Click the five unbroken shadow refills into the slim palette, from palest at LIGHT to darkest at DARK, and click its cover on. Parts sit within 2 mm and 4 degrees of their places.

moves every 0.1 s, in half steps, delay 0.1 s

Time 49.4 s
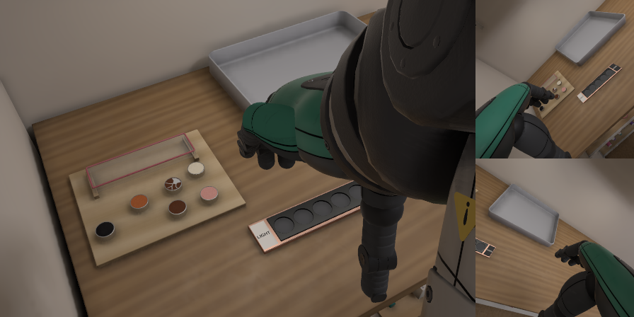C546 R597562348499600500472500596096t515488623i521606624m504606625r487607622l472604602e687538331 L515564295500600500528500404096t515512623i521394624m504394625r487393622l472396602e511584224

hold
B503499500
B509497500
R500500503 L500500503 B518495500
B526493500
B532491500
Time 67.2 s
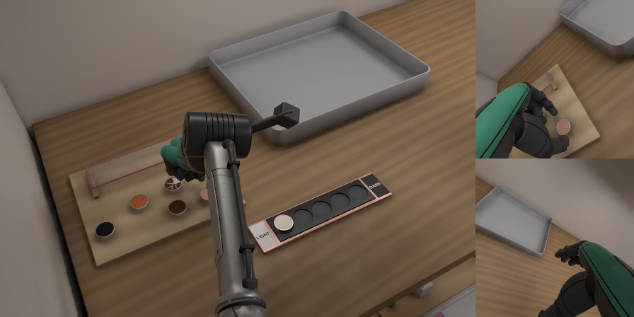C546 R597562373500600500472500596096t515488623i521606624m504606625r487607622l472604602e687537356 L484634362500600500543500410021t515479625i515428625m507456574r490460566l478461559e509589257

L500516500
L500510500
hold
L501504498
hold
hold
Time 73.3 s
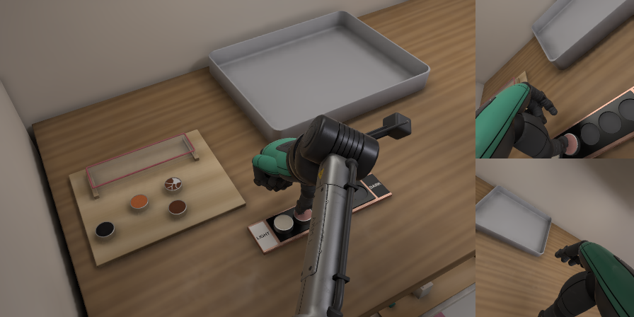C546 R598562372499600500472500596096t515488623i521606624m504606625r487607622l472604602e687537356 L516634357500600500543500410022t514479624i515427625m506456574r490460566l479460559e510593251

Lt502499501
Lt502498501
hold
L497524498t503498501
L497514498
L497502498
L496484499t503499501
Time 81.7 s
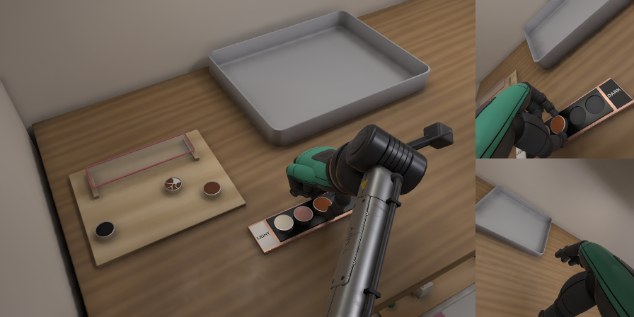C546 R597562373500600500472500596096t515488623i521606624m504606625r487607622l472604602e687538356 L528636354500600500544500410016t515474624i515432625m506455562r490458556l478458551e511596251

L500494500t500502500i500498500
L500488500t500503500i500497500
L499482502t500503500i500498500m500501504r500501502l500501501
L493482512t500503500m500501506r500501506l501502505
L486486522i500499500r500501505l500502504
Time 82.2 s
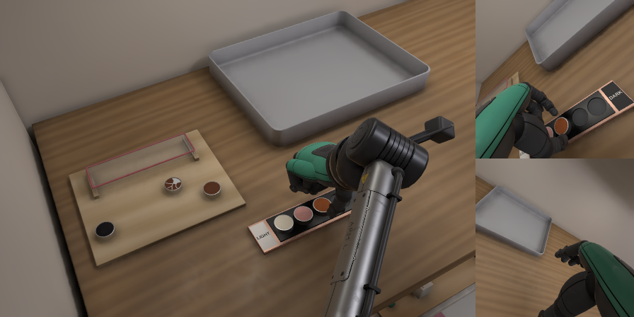C546 R597562373500600500472500596096t515488623i521606624m504606625r487607622l472604602e687538356 L527633355500600500544500410020t515477624i515429625m506456566r490459558l478459552e510595252

L482496527m500500506l500500504
L482502527m500500505r500500502l500501504
L488508519m500501505r500500502l501501504
L494514508r500500502
L498518503r500500502
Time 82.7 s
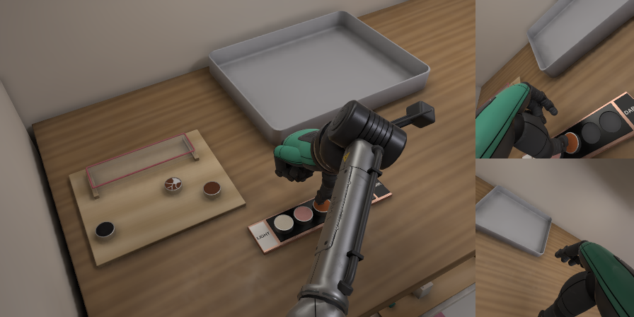C546 R597562373500600500472500596096t515488623i521606624m504606625r487607622l472604602e687538356 L524634360500600500544500410021t515479624i515428625m506457573r490460563l479461559e509591256

L500518500r500500502l500500501
L500524500r500500502
L498526499
Lt502500501
hold
hold
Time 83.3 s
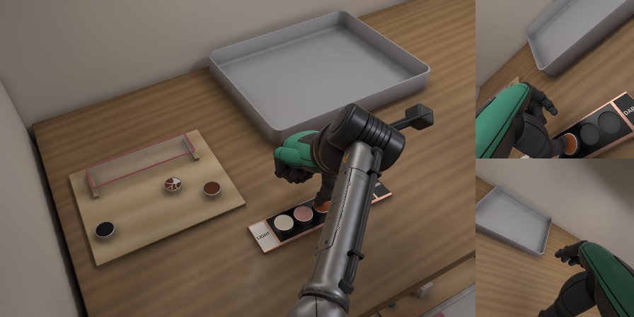C546 R598562372499600500472500596096t515488623i521606624m504606625r487607622l472604602e687538356 L524634361500600500544499410021t514479624i515428625m506457574r490460566l479461560e509590257

L498514499
L498500499t503500501
L496482499
L492464501t502500501
L482456501t499500500
L466464502
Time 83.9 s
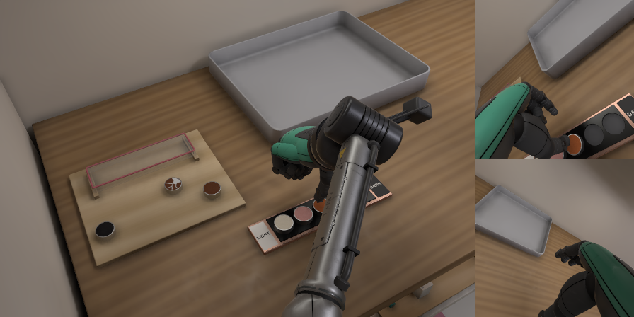C546 R597562373500600500472500596096t515488623i521606624m504606625r487607622l472604602e686538356 L522630361500600500544500410021t517479625i515428625m506457574r490460566l479461560e509590257

L431476506
L403486510
L390498510
L392504511
L406508509
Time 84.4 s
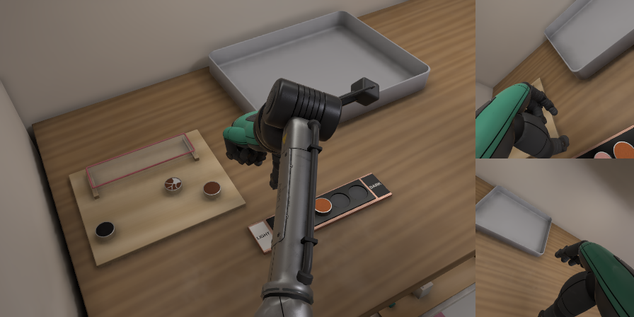C546 R597562373500600500472500596096t515488623i521606624m504606625r487607622l472604602e687538356 L501626363501600500544500410021t515479625i515428625m506457574r490460566l479461560e509590257

L424512508
L446512505
L468508503
L486504499
hold
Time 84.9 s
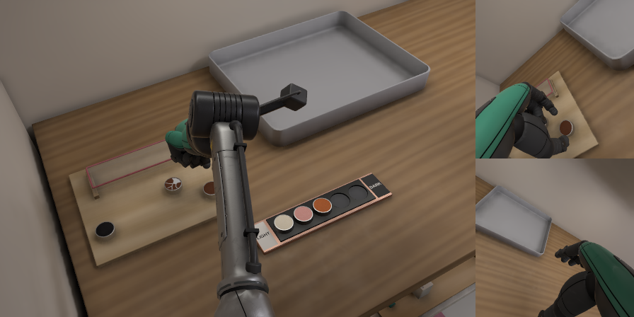C546 R597562373500600500472500596096t515488623i521606624m504606625r487607622l472604602e687538356 L485628364500600500544500410021t515479625i515428625m506457574r490460566l479461560e508588259

hold
hold
hold
L499508502
L498516503
L499524502
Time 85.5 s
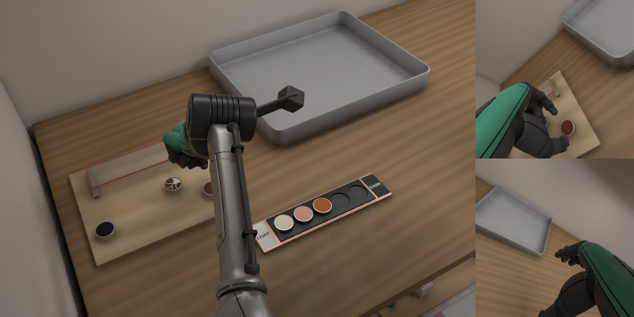C546 R597562373499600500472500596096t515488623i521606624m504606625r487607622l472604602e687538356 L485629365500600500544500410021t515479625i515428625m506457574r490460566l479461560e508588259

L500528500
L500528500
L500522500
L500516500
L501510498
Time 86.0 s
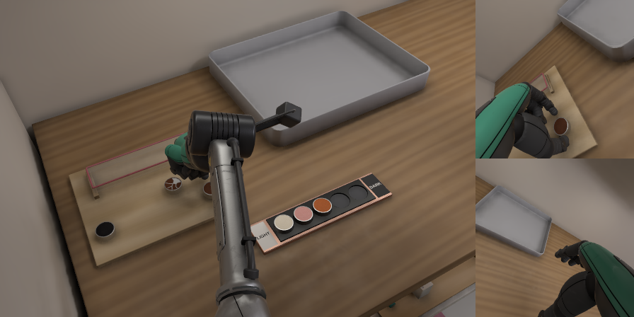C546 R597562373500600500472500596096t515488623i521606624m504606625r487607622l472604602e687538356 L485636365500600500544500410021t515479625i515428625m506457574r490460566l479461560e508588259

L501506498
hold
L500502500
hold
Lt500497500i500502500
L500500500t500494500i500507500
L500496500i500510500
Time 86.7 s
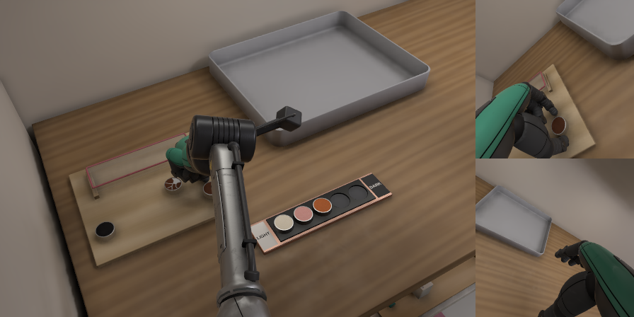C546 R597562373499600500472500596096t515488623i521606624m504606625r487607622l472604602e687538356 L485637365500600500544500410021t515478625i515428625m506457574r490460566l479461560e508588259

Lt500494500i500505500
L500496500t500499500i500501500
L500488500t500494498i500504498r500500499l500500499
L501478498t501490497i501509497m500500497r500500497l501500497
L503468500t501487497i502512497
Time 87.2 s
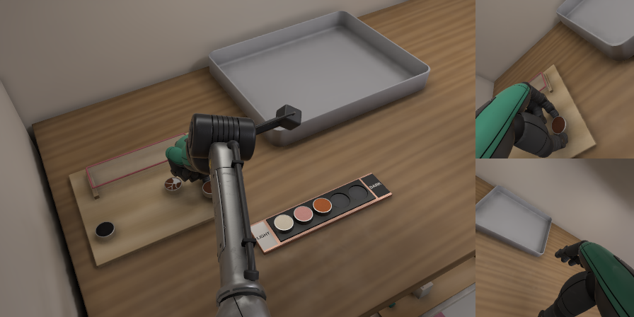C546 R597562373500600500472500596096t515488623i521606624m504606625r487607622l472604602e687538356 L485635365500600500544500410013t515474624i515433625m506457574r490460565l478461559e508588259

L508464499t501488497m500500497r500500497l501499497
L520464497m500500497r500500497l501499497
L536470495m500500497
L569480492t500489497m500500497r500500497l500500498
L597488488
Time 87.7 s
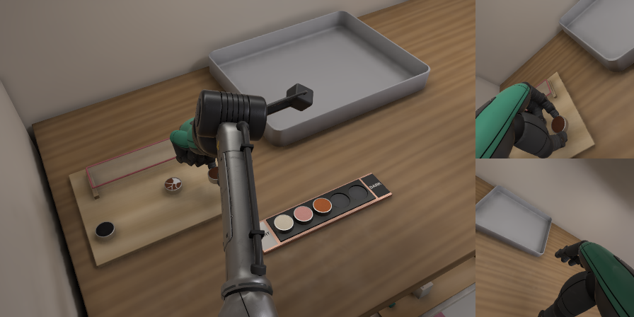C546 R597562373500600500472500596096t515488623i521606624m504606625r487607622l472604602e687538356 L491627364500600500544500410012t515473624i516434625m507457568r490460561l479460555e509589257

L608492486m500500497r500499497l500500498
L611496486
L612504484498502499500
L609512484t501490498m500499498r499499499l500499499
L595518486
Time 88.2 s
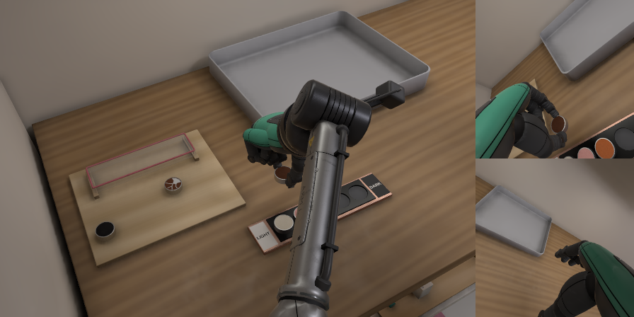C546 R597562373500600500472500596096t515488623i521606624m504606625r487607622l472604602e686538356 L519626360499600500544500410012t515473624i516434625m507457565r491459557l479460552e509591256

L577522490
L555518494t502489497m500499499r500499499l500499499
L534514495
L515508496
L506502499
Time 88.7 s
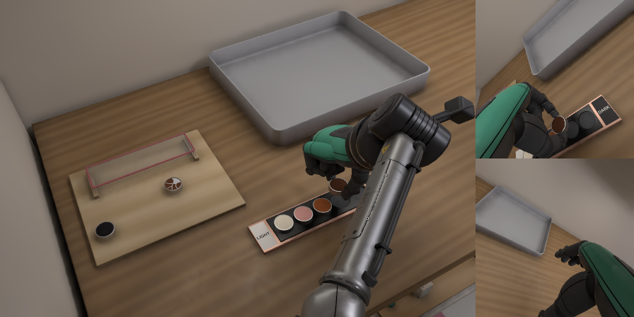C546 R597562373500600500472500596096t515488623i521606624m504606625r487607622l472604602e686538356 L535631358500600500543500410013t516473624i516434625m507455563r490458556l478458551e508588258

hold
hold
hold
hold
L501504498
L502510497
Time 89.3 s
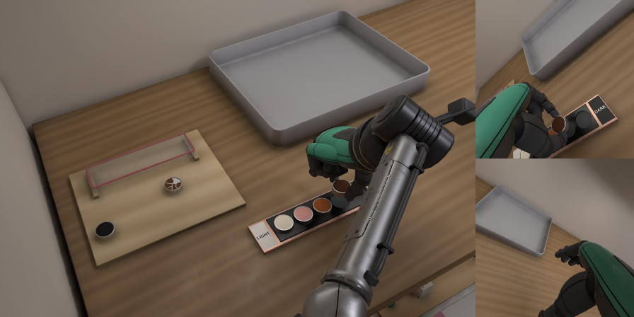C546 R597562373500600500472500596096t515488623i521606624m504606625r487607622l472604602e687538356 L535631358500600500543500410013t516473624i516434625m507455563r490458556l478458551e508588258

L502516497
L501518498
L501518498
L500514500
L500508500
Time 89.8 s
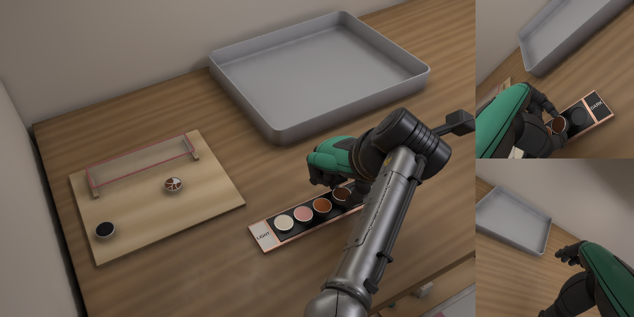C546 R597562373500600500472500596096t515488623i521606624m504606625r487607622l472604602e687538356 L535636358500600500543500410013t516473624i516434625m507455563r490458556l478458551e509589258

L500506500
hold
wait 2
L501500498t500495499i500505499
L501498498t500499500i500500501
Lt500501500i500499500
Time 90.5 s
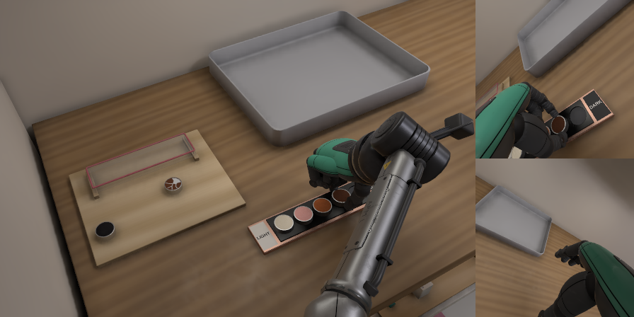C546 R597562373500600500472500596096t515488623i521606624m504606625r487607622l472604602e687538356 L535636358500600500543500410014t515473624i515433626m507455563r490458556l478458551e509589258

L500498500t500502500i500499500
Lt500502500i500498499
L500496500t500503500i500498500
L500488500t500503500i500497500
L498482503i500497500m500501504r500502503l501502502
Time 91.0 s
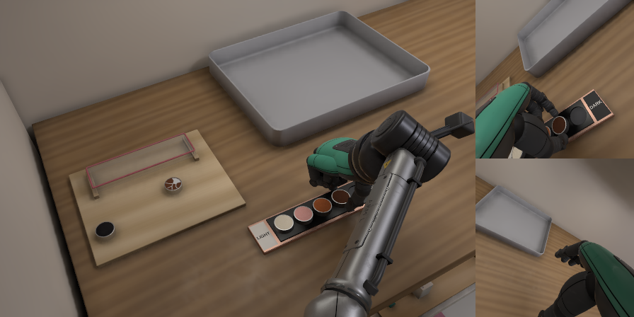C546 R597562373500600500472500596096t515488623i521606624m504606625r487607622l472604602e687538356 L535635358500600500543500410019t515477624i515430626m507455563r490458556l478458551e509589258

L493482512m500502507r500502506l501502506
L486486522t500501500m500502508r500502506l500501504
L484494528m500500506r500500503l500501503
L484502528m500500504r500500502l500500502
L488510519r500500502
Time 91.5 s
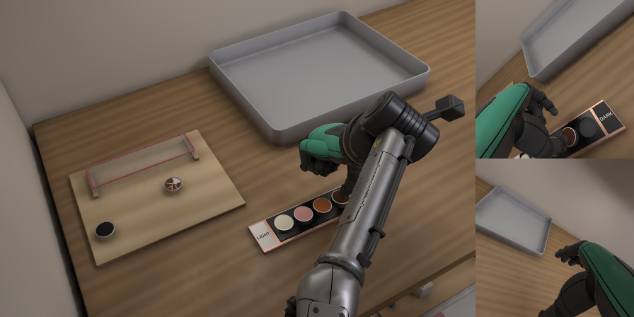C546 R597562373500600500472500596096t515488623i521606624m504606625r487607622l472604602e687538356 L532633363500600499543499410021t515478624i515428625m507457572r490460562l478461556e508583262

L494514508r500500502l500500502
L499516502m500500501r500500502
L500520500r500500502l500500502
L500524500
L498526499l501500501
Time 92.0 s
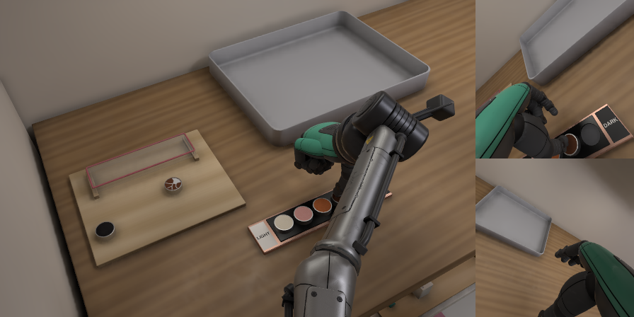C546 R598562372499600500472500596096t515488623i521606624m504606625r487607622l472604602e687538356 L532634365500600500543500410021t514479624i515428625m507457574r490460566l478461559e508582264

Lt501500501
hold
hold
L497514498t502500501
L497502498
L496484499503498502500
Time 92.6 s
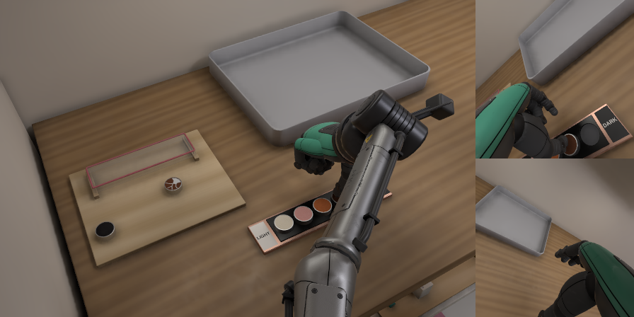C546 R598562373499600500472500596096t515488623i521606624m504606625r487607622l472604602e687538356 L531634364501600499543498410021t515478624i515428625m507457574r490460566l479461560e508582264

L492464497503496502500t501501501
L486456495502492501500
L473464492500488500500t499500500
L447474490500478500500
L424484485500468500500
